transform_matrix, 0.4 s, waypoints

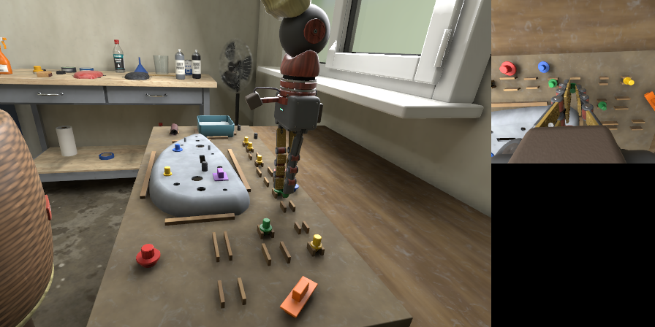R 605 -242 79, 0 0 -100, -39 -92 0, 10. Base. Camera 236 -586 326, 56 73 -39, 81 -59 5
matrix: 0.920 -0.393 0.005 0.605 -0.393 -0.920 0.000 -0.242 0.004 -0.002 -1.000 0.079; gripper: 0.010
base: 0.000 0.000 0.000

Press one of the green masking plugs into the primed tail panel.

matrix: 0.920 -0.393 0.001 0.561 -0.393 -0.920 0.005 -0.097 -0.001 -0.005 -1.000 0.103; gripper: 0.000
